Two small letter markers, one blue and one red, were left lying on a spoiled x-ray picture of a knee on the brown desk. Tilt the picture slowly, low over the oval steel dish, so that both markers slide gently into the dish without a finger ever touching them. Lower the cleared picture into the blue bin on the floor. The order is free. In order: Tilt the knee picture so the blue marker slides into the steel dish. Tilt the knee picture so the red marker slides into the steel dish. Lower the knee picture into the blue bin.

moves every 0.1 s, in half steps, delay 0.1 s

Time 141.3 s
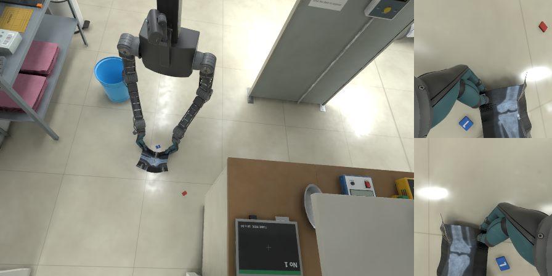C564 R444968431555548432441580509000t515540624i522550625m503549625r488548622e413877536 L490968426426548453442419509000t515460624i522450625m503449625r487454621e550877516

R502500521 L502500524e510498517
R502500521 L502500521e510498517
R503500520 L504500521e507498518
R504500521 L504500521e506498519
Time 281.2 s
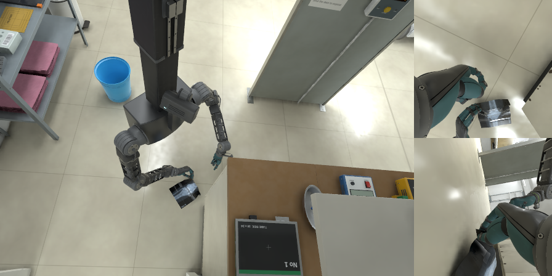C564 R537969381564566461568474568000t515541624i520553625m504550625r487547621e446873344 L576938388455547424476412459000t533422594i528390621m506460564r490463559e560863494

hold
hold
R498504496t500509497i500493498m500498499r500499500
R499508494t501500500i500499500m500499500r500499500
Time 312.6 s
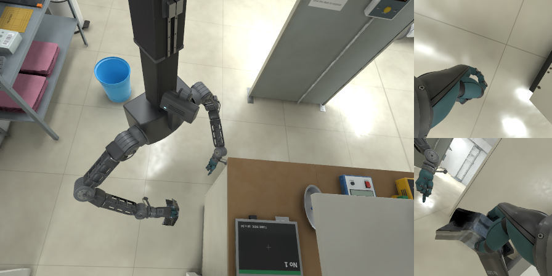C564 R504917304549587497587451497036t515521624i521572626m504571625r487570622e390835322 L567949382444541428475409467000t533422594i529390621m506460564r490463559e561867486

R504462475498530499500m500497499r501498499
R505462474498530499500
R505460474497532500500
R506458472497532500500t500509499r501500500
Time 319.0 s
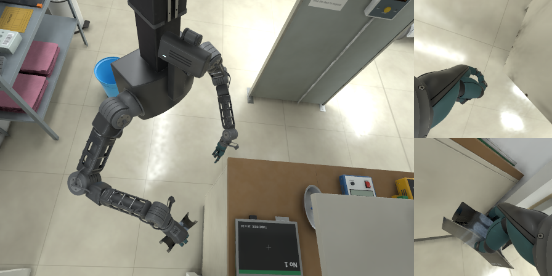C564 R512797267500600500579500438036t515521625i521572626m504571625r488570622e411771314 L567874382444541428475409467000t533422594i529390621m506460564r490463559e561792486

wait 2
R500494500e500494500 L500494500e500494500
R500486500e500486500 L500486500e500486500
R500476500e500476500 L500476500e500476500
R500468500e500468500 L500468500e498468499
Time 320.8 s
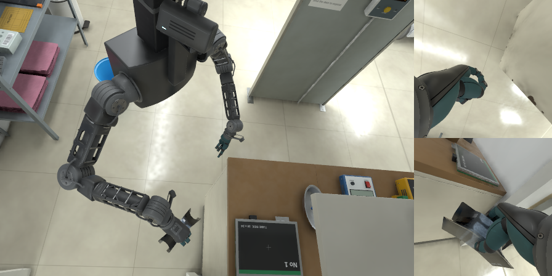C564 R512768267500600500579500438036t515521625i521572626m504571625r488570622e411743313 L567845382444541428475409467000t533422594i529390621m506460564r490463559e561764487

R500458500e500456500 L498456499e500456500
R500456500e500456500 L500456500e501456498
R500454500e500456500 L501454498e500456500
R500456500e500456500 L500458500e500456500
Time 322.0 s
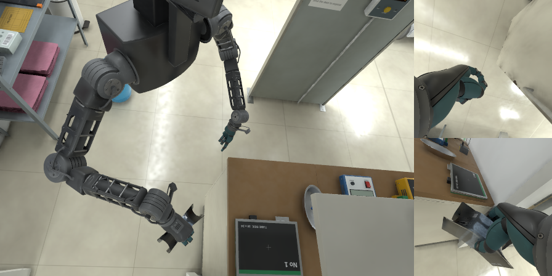C564 R512739267500600500579500438036t515521625i521572626m504571625r488570622e411714313 L567817382444541428475409467000t533422594i529390621m506460564r490463559e561735487

R500454500e500456500 L500454500e500456500
R500454500e500456500 L500454500e500456500
R501456498e500456500 L500456500e500456500
R500458500e500456500 L500458500e500456500
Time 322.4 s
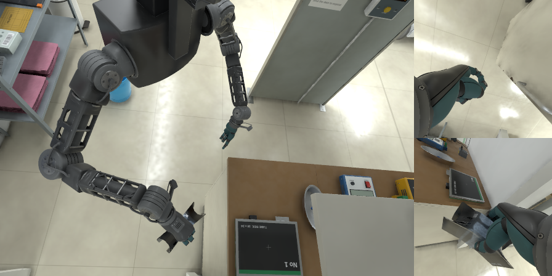C564 R512730267500600500579500438036t515521625i521572626m504571625r488570622e411705313 L567808382444541428475409467000t533422594i529390621m506460564r490463559e561726487

R500462500e499458502 L500462500e500458497
R500468500e499460504 L500470500e498460493
R500478500e500472503 L500478500e498470496
R500486500e499484502 L500486500e498484499
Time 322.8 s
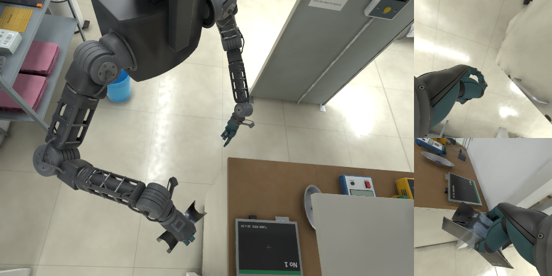C564 R512723267500600500579500438036t515521625i521572626m504571625r488570622e411697314 L567801382444541428475409467000t533422594i529390621m506460564r490463559e561718486

hold
hold
hold
R500498500
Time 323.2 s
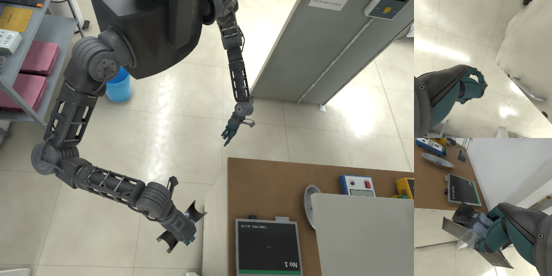C564 R512722267500600500579500438036t515521625i521572626m504571625r488570622e411696314 L567800382444541428475409467000t533422594i529390621m506460564r490463559e561718486

B501500502
B501500505
B501499508
B501498510
L498500499 B502498512
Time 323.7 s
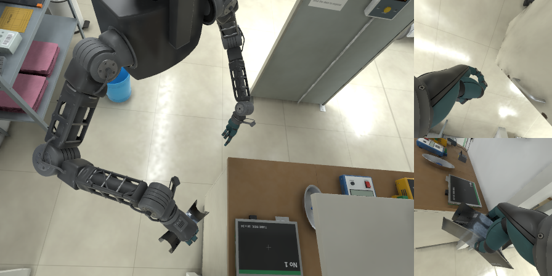C564 R514722267500600500580500439036t515521625i521572626m504571625r488570622e413696312 L567799383445541428475409467000t533422594i529390621m506460564r490463559e560717487

B503498514
B503497516
B502497517
B502497517
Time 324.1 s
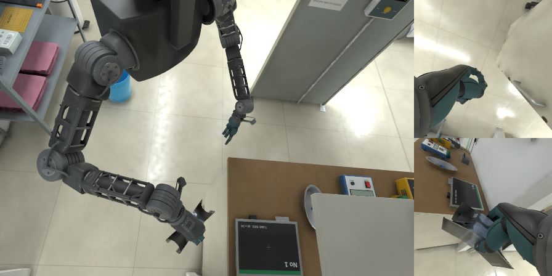C564 R521722267500600500582500443036t515521625i521572626m504571625r488570622e418696308 L569799385448541425477409466000t533422594i529390621m506460564r490463559e557718489

B503497517
B503497517
B502497517
B502497516
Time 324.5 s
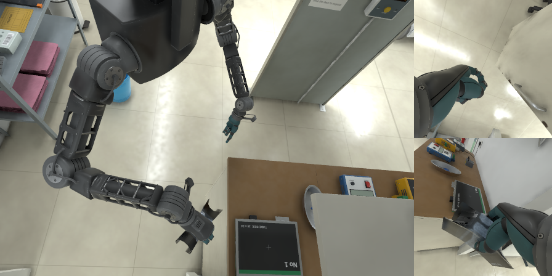C564 R527722268500600500584500446036t515521625i521572626m504571625r488570622e422696304 L570799387451541423478409465000t533422594i529390621m506460564r490463559e554718490

B502498514
B502498511
B501498509
B501499506
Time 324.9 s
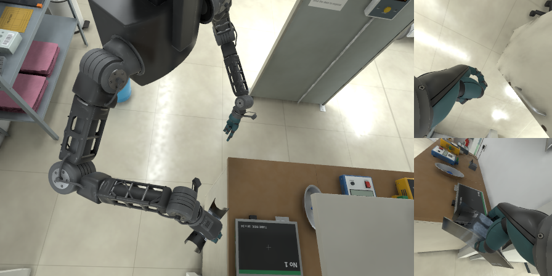C564 R533722268500600500586500450036t515521625i521572626m504571625r488570622e427696301 L571799390454541421480409464000t533422594i529390621m506460564r490463559e551718492

B501500504
hold
B500499502
B500499504
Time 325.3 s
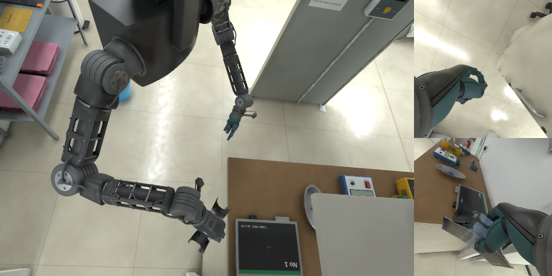C564 R535722269500600500587500451036t515521625i521572626m504571625r488570622e428696299 L572799391455541421480409464000t533422594i529390621m506460564r490463559e550718493

B501498508
B502498511
B502498513
B502497514
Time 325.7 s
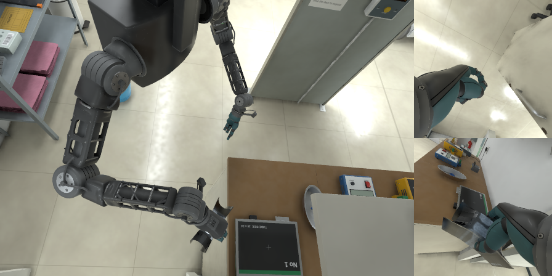C564 R538722269500600500588500453036t515521625i521572626m504571625r488570622e431696297 L572800392457541420481409463000t533422594i529390621m506460564r490463559e548718494

B502497516
B502497517
B502497518
B502496518
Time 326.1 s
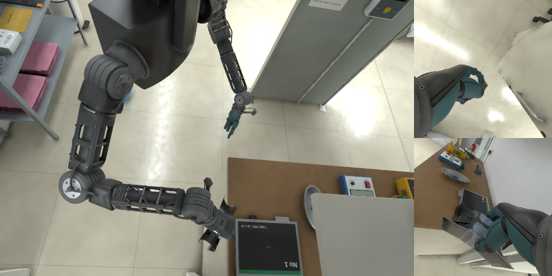C564 R544722270500600500590500457036t515521625i521572626m504571625r488570622e436696294 L573799394461541418482409463000t533422594i529390621m506460564r490463559e545718495

B502496517
B502497516
B502497515
B502497514
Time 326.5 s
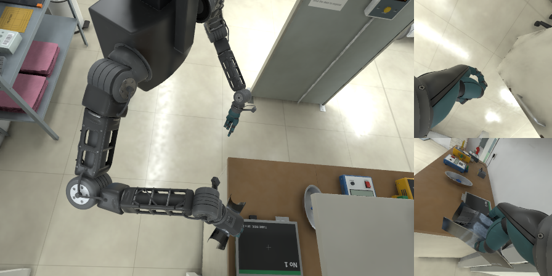C564 R552722272500600500592500462036t515521625i521572626m504571625r488570622e443696290 L574799397465541416485409462000t533422594i529390621m506460564r490463559e540718497

B501498511
B501498508
B501499506
hold
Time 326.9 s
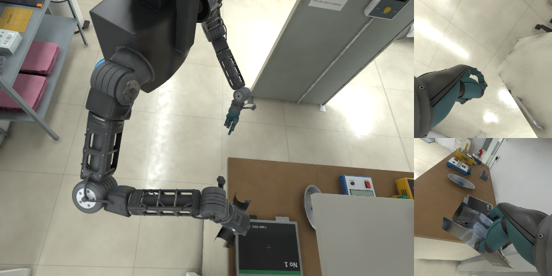C564 R556722273500600500593500464036t515521625i521572626m504571625r488570622e446696288 L574800399468541415486409461000t533422594i529390621m506460564r490463559e538718497

B500500502
B500499503
B500499505
B501498508
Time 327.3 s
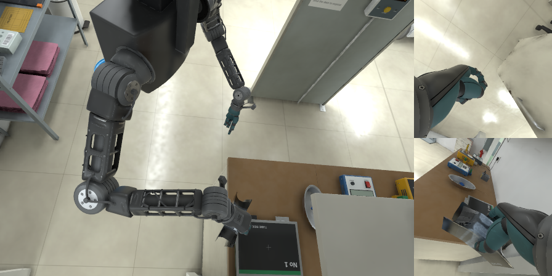C564 R557722274500600500594500465036t515521625i521572626m504571625r488570622e447696287 L574799400468541415486409461000t533422594i529390621m506460564r490463559e537718497

B501498511
B502497513
B502497515
B502496516
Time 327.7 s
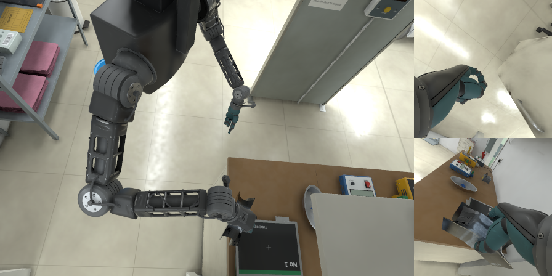C564 R562722275500600500595500468036t515521625i521572626m504571625r488570622e452696285 L575800402471541414487409461000t533422594i529390621m506460564r490463559e534718498

B501496517
B501496517
B502496518
B502496517
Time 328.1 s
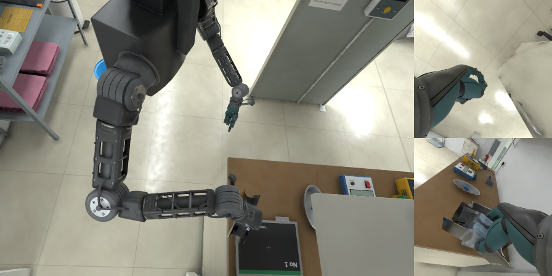C564 R568722278500600500596500473036t515521625i521572626m504571625r488570622e458696282 L575799405475541412489409460000t533422594i529390621m506460564r490463559e529718499

B502497516
B501497515
B501497513
B501497511
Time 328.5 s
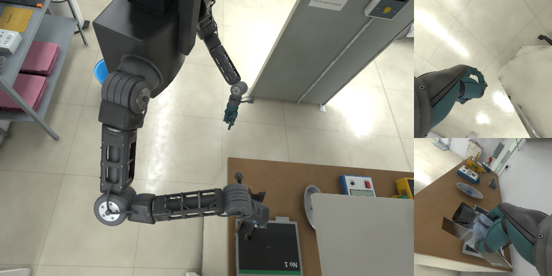C564 R573722280500600500597500477036t515521625i521572626m504571625r488570622e462696280 L575799407479541411491409460000t533422594i529390621m506460564r490463559e526718499

B501498508
B500499505
B500500502
B500500502
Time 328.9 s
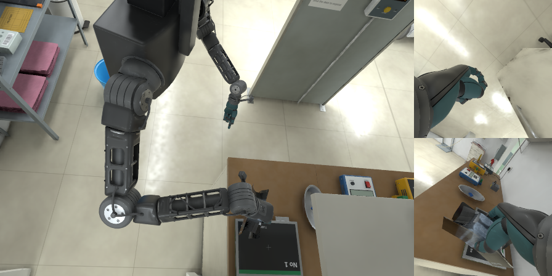C564 R576722281500600500598500479036t515521625i521572626m504571625r488570622e465696279 L575799409481541411492409459000t533422594i529390621m506460564r490463559e524718500

B500499503
B500498506
B501498509
B501498512
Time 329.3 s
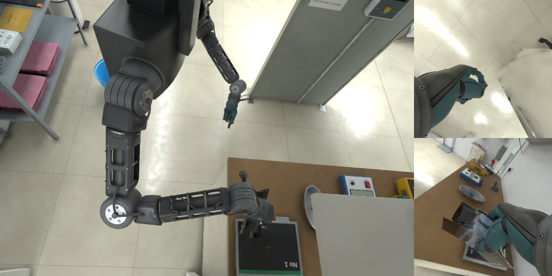C564 R577722282500600500598500480036t515521625i521572626m504571625r488570622e466696278 L574799409482541411492409459000t533422594i529390621m506460564r490463559e523718500

B501497514
B501496515
B501496516
B501496517
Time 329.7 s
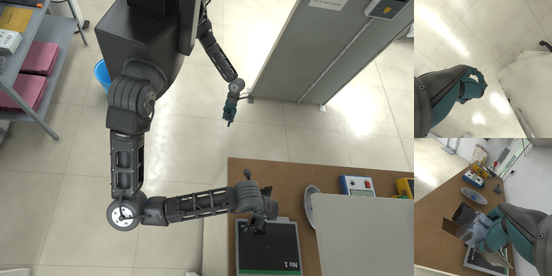C564 R583722285500600500599500484036t515521625i521572626m504571625r488570622e472696276 L574799412486541410494409459000t533422594i529390621m506460564r490463559e518718500

B501496518
B501496518
B501496517
B501497516
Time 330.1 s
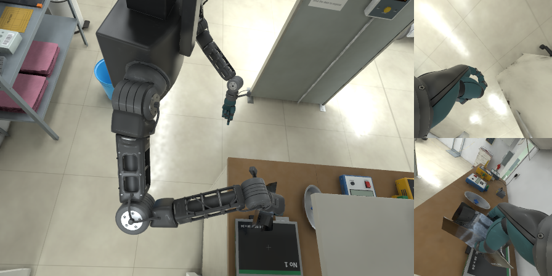C564 R588722288500600500599500489036t515521625i521572626m504571625r488570622e479696274 L574799415491541409496409459000t533422594i529390621m506460564r490463559e513718500

B501497514
B501497512
B501497510
B500498507
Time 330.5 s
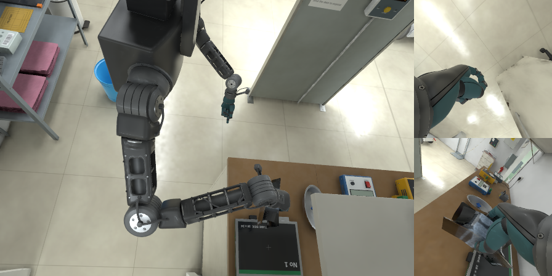C564 R593722291500600500600500493036t515521625i521572626m504571625r488570622e484696273 L573799417494541409498409459000t533422594i529390621m506460564r490463559e509718500

B500499504
Rt500510498m501498499r500499500
B500500502
B500499504
